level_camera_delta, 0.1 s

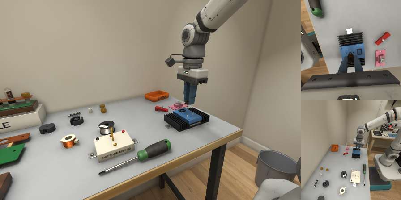R 141 191 504, -2 100 1, -40 -2 91, 18. Base. Camera 1107, -1 35 94, 100 3 0

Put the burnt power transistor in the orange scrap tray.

R489496528502517506482
